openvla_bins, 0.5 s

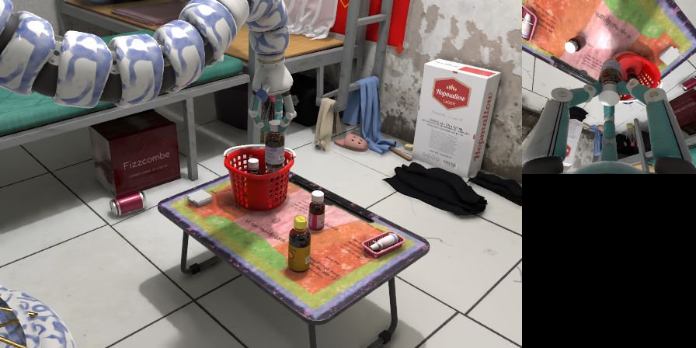R 34 -116 1230, 7 84 54, -71 -34 62, 24, tips 0 -19 146, 18 10 146, -18 11 145. Camera 980, -1 -88 -47

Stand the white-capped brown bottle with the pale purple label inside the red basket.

105 117 155 128 126 127 18 128 128 128 128 128 128 128 128 128
